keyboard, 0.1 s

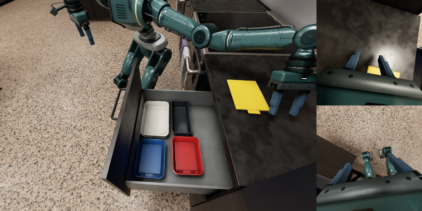R -370 344 724, 0 100 0, -66 0 75, 110. L 392 361 265, -3 86 -50, -100 0 5, 54. Camera 787, -1 78 63, 100 1 0

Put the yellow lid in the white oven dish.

-
